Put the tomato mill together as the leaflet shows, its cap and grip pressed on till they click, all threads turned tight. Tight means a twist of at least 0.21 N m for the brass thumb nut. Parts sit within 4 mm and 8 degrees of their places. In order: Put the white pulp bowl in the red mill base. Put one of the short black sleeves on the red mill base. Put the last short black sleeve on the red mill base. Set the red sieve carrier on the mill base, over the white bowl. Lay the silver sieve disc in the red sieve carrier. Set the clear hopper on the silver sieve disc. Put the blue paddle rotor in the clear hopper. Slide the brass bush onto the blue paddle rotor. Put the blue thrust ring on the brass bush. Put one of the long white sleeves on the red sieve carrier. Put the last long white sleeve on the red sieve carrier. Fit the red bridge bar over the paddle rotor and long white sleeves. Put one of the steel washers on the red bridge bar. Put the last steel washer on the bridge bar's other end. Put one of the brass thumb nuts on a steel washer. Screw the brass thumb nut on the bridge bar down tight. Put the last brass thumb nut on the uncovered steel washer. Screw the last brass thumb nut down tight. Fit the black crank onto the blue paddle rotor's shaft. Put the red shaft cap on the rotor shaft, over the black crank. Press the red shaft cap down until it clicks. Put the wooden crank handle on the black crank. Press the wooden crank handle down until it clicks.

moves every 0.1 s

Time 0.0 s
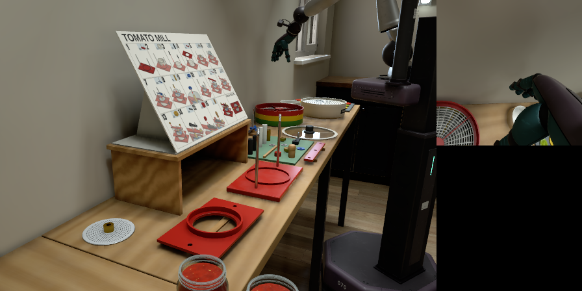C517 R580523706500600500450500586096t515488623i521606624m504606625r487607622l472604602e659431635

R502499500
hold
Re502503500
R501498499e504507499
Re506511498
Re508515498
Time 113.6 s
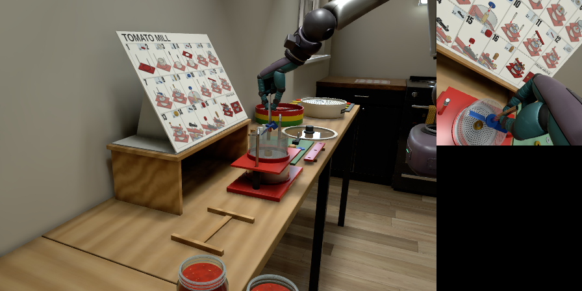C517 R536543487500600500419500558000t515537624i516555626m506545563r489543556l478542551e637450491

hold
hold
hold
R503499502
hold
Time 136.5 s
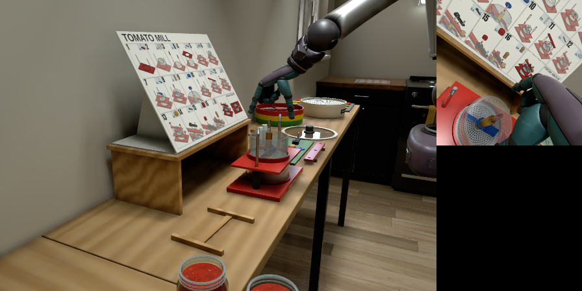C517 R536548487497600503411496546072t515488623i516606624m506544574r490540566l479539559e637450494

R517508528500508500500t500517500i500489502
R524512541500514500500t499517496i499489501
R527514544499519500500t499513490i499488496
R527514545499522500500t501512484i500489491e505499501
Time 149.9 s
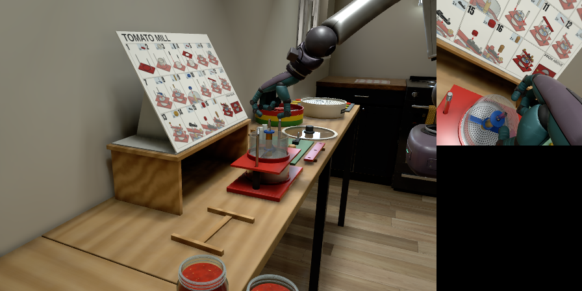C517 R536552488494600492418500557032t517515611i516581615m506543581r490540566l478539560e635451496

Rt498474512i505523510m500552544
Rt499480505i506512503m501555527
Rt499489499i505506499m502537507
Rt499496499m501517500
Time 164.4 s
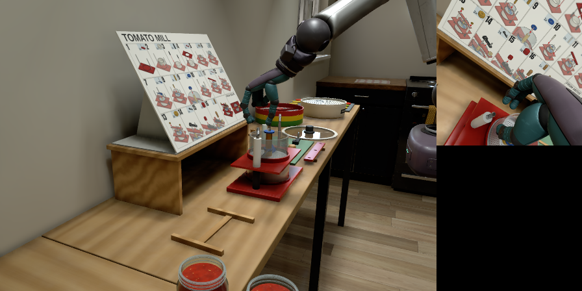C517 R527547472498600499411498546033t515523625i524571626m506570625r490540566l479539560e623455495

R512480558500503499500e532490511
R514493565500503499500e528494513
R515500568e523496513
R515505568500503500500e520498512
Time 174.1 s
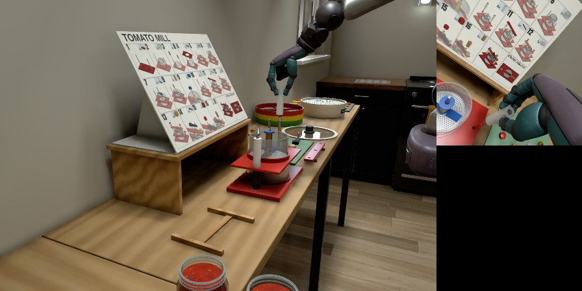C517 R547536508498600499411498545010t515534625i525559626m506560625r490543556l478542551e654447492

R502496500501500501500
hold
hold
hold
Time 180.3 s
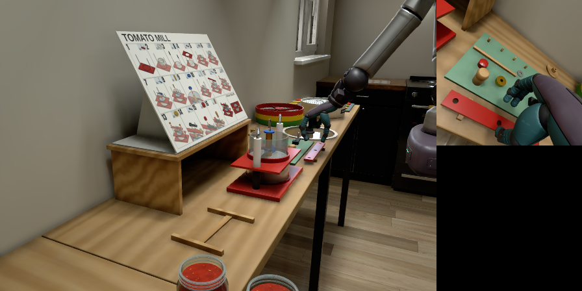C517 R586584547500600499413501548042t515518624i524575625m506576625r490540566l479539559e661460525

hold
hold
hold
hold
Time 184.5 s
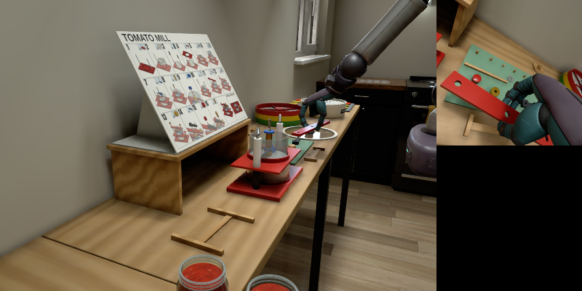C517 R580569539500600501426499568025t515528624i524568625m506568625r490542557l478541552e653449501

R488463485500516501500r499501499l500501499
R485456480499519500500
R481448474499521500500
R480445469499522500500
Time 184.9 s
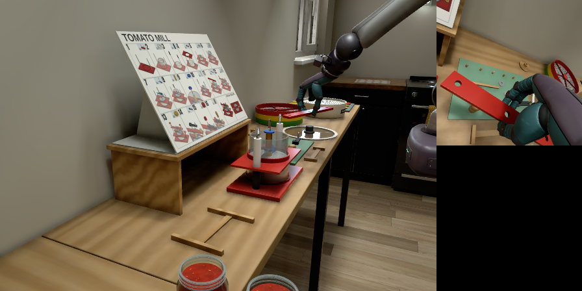C517 R574553533500600501443499582025t515528624i524568625m506568625r490542556l478542551e655447486

R478444466499520500500
R477445463499517500500
R474449459
R471455456499502500500
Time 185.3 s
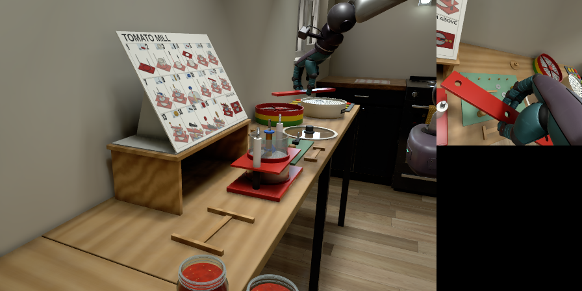C517 R566535520500600501458499591025t515528624i524568625m506568625r490542556l478542551e658446476

R468468455499492500500
R467483456499484500500
R467499460500478500500
R468510465500476500500e483502534
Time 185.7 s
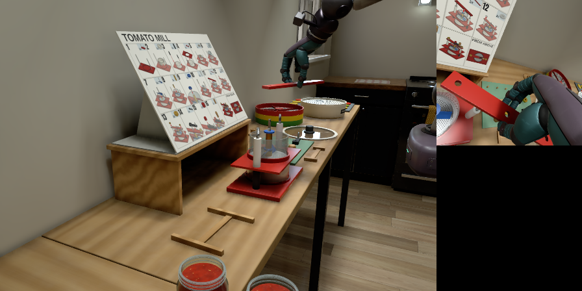C517 R554530505500600501442500582025t515528624i524568625m506568625r490542556l478542551e656446480

R469517468500476500500e479504540
R470520471499476501500e475507541
R471523471499476501500
R471524471499476501500
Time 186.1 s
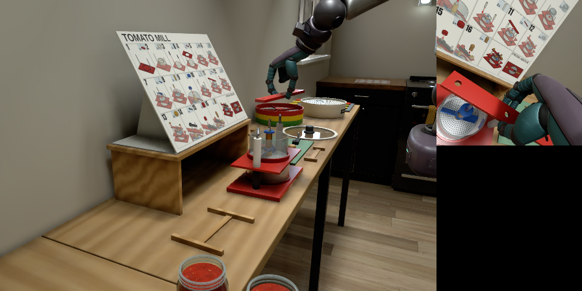C517 R543537495500600500422500562025t515528624i524568625m506568625r490542556l478542551e648448494

R474526474500479500500
R478526478500483500500
R486520485500489501500
R493511492500494501500
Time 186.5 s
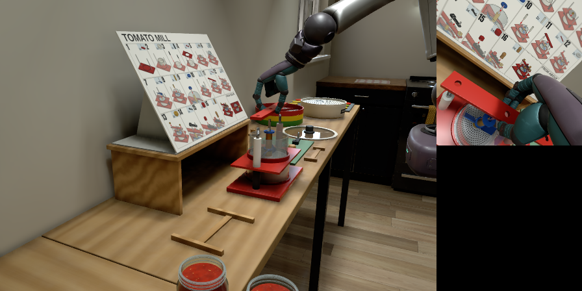C517 R536546488500600500411500546025t515528624i524568625m506568625r490542556l478542551e637453503

hold
hold
hold
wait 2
R502499501
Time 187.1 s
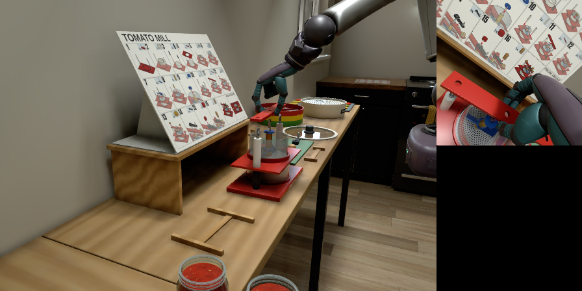C517 R536546487500600500411500545025t515528624i524568625m506568625r490542556l478542551e636453503

hold
hold
R502498501
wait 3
R502500500
R502502500499500500500
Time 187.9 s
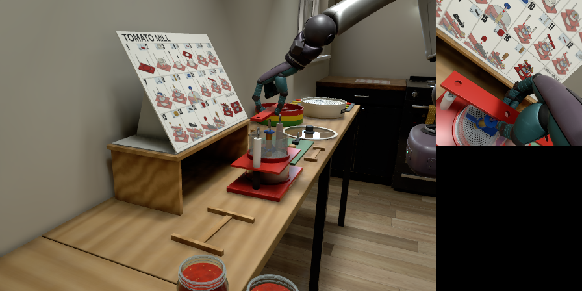C517 R536546487500600500411500545025t515528624i524568625m506568625r490542556l478542551e636453503

R502504499
R501505499498501500500
R501506499
R501506500
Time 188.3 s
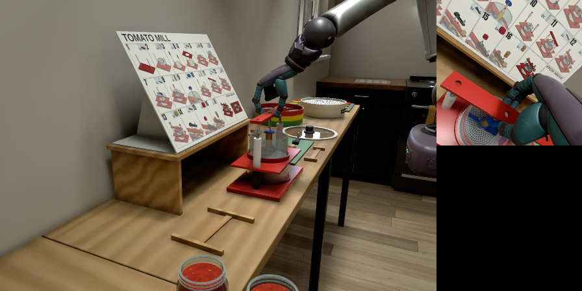C517 R536548487500600499411501546025t515528624i524568625m506568625r490542556l478542551e635453504

R502506500
R502506500
R502505501
R502504501e497502505
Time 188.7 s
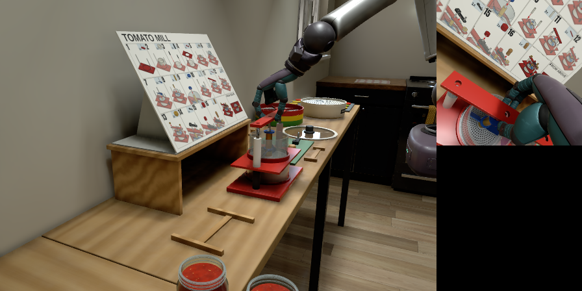C517 R536551487500600499411501546025t515528624i524568625m506568625r490542556l478542551e634454504

R501504501
R501505501
R501505501
R502506500
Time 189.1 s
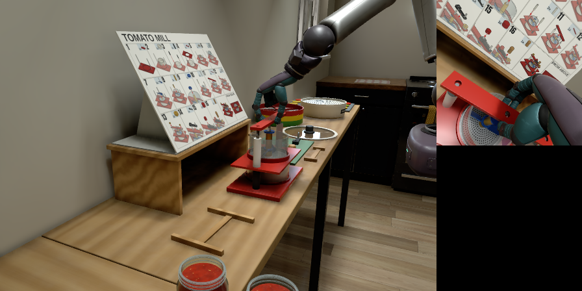C517 R536553487500600499411501546025t515528624i524567625m506568625r490542556l478542551e632454506

R502506500
R501506500
R501506500
R501506501
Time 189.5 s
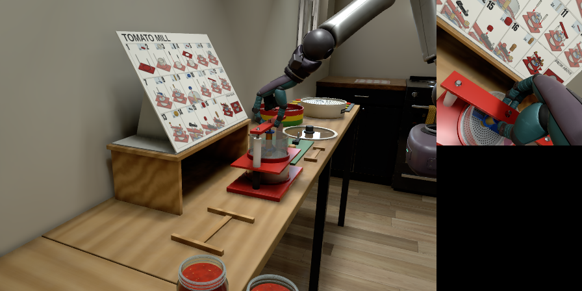C517 R536555487500600499411501546025t515528624i524568625m506568625r490542556l478542551e631455506

R502506501
R502506501
R502506500
R501499500
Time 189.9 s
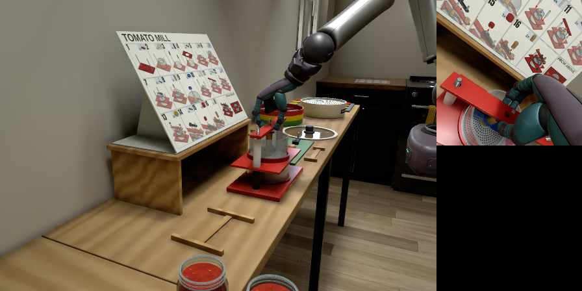C517 R536557487500600499411501546025t515527624i524567625m506568625r490542556l478542551e630455506

R501495500
hold
hold
hold
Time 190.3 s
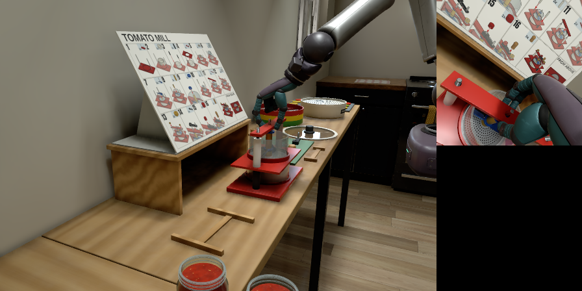C517 R536556487500600499411501546025t515527624i524567625m506568625r490542556l478542551e630455506

hold
hold
R501501500
R501503501
R501505501
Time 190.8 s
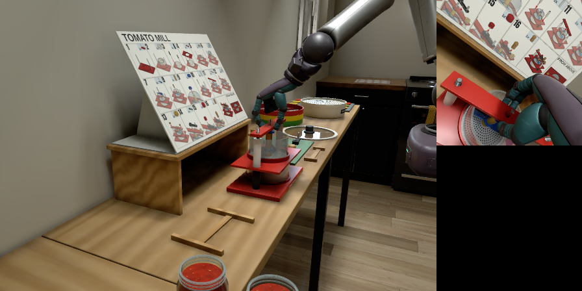C517 R536557487500600499411501546025t515527624i524567625m506568625r490542556l478542551e630455506

R501504501
hold
hold
hold
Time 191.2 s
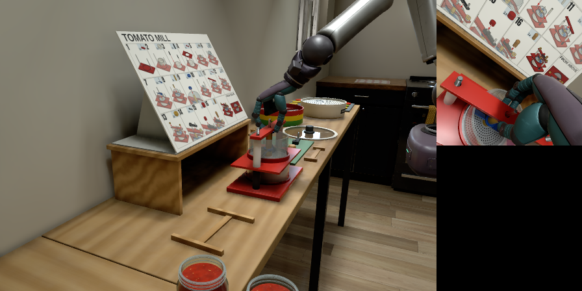C517 R536558487500600499411501546025t515527624i524567625m506567625r490543556l478542551e629456506

Rt501514496i500494498m499494498r500501500
Rt501505499i500498499m500498499
Rt500499500i500501500m500501500r500499500
Rt500497500i500503500m500503500r500499500
Rt500496500i500505500m500505500
Rt500491499i500508500m500508500r500498502l500499501
R502500500m500506500r500499506l501498505
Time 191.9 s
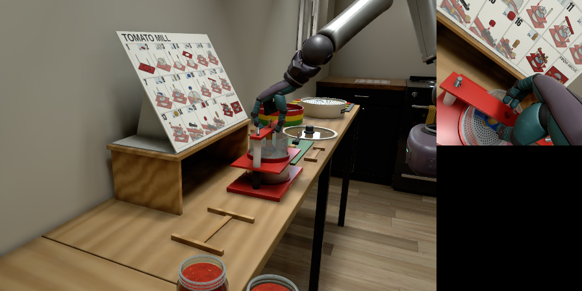C517 R536558487500600499411501546037t515521624i524573625m506573625r490541557l478541551e629456506

Rt500496500r500499506l500499504
R502499500l500499503
R501490500r500500502l500500502
R501479500r500500502
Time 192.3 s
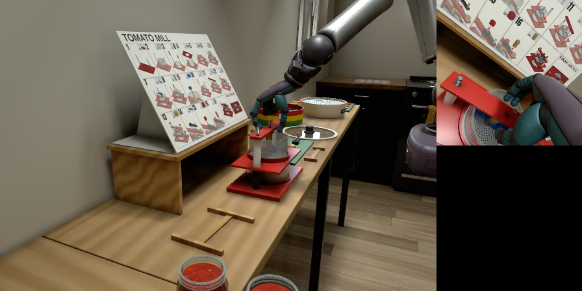C517 R536558487500600498411501546044t515517624i524576625m506576625r490540563l478540556e629455506

R501471500r500500502l501500502
R502470500r500500502
R502478501r500500502l500500502
hold
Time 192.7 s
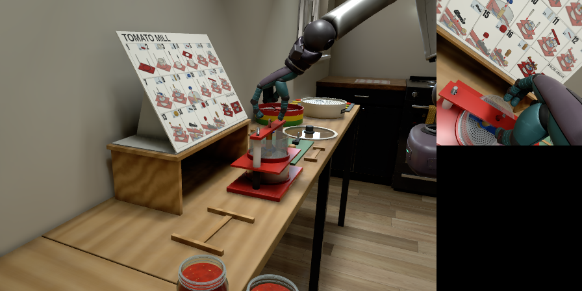C517 R536548487500600499411500546044t515517624i524577625m506576625r490540565l479540558e635453504

R501496501l500500501
hold
hold
hold
Ri499501501
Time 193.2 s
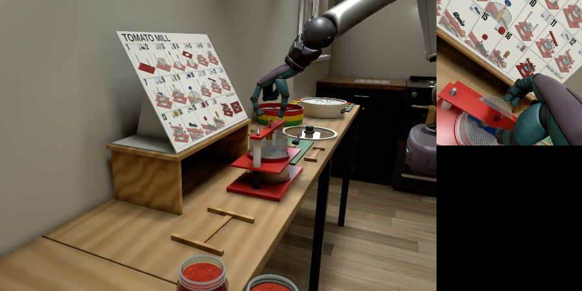C517 R536548487500600499411501546044t515517624i524577625m506576625r490540566l478540559e635453504

Rt500494501i498508502m499490496
Rt500484501i496518501m499478482
R502499500t500476500i494524499m499470464
Rt501477498i494520497m501478460
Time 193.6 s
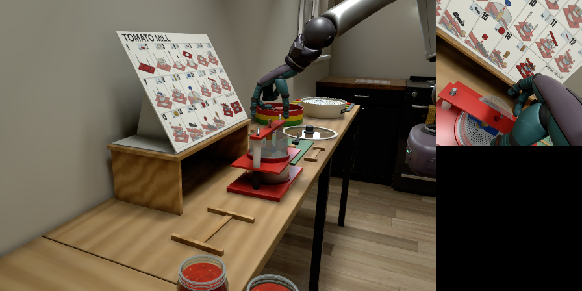C517 R536548487500600499411501546061t515497625i519599626m505548597r490540566l478540559e635453504

Ri495511497m501491470
Rt500494498m501498489
Rm500500495
Rm500500497
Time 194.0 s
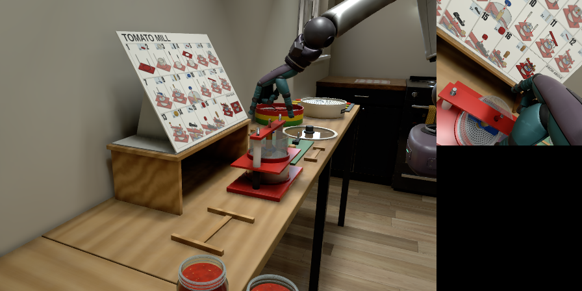C517 R536548487500600499411501546070t515488623i515603624m506543576r490540566l478540559e635453504

hold
hold
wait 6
R509501515500503500500t500506501i500497501e508498501
R517503531500507500500t500516501i500488501e516496499
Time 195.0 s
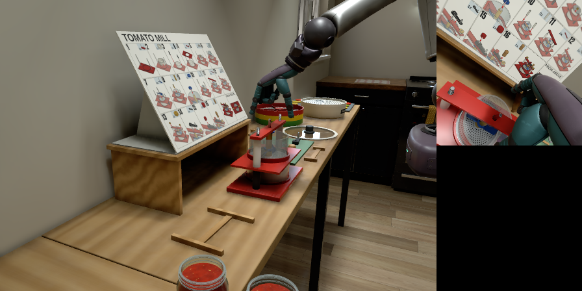C517 R537548489500600499412501547066t515491624i515602625m506544574r490540566l478540559e636453504

R525506544500513500500t500517498i500488501e520494495
R527508548500519500500t500514493i500490496e517494492
R526511548500522500500t501513485i500490489e511495493
R524512547501523500500t501509486i501488483e505498496
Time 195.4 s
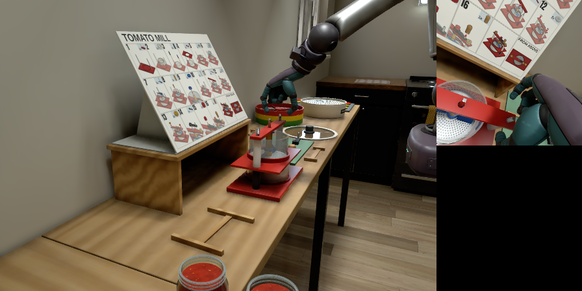C517 R545551505500600498424501565035t516513613i515583618m506544574r490540566l478540559e642451502

R522515546501523500500t501511490i501490486
R520516545501524500500t500508496i501491493
R517518545500524500500t501508497i500500502m500500499
R513518545500524500500t500502499i500496500m501500500
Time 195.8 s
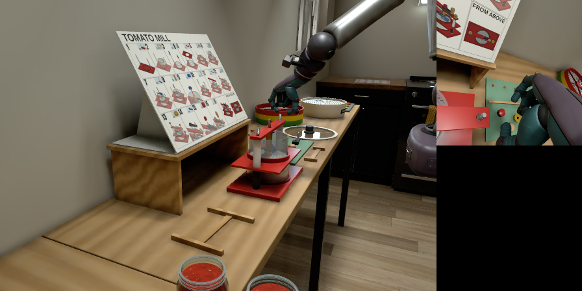C517 R552557521499600499445501584022t517523606i516575610m506544574r490540566l478540559e641451503

R509519546501523500500t500503499i501494497m500500499r500500499
R506520546501523500500t500507498i502487494m500500497r500500497l501500498e479514524
R503521545501523500500t500498500i501497499m499500500r500500501l501500500
R501522544500524500500t500497501i499504502r500500501
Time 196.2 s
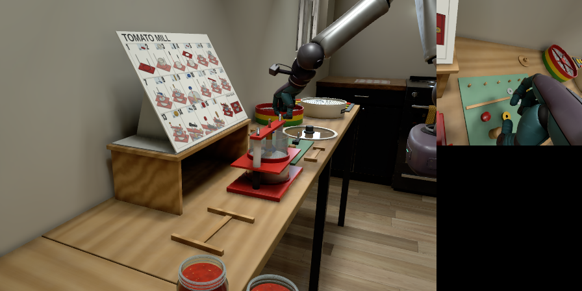C517 R553564537499600499470500595015t517525605i518567606m506544573r490540565l479539558e634455510

R500522543500524500500i499506502m500500502
R500522543501523500500
R500522542501523500500
R500523541501523500500
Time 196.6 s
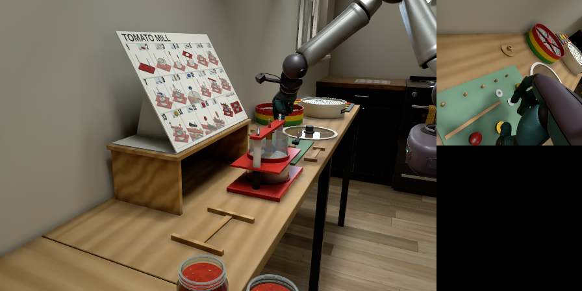C517 R553572551499600500498500600020t516522606i517571607m506544574r490540566l479539559e626462518

R501525540500524500500e475528524
R501527538500523500500e476530524
R502528536500523500500e476532523
R502529534500522500500e476532520
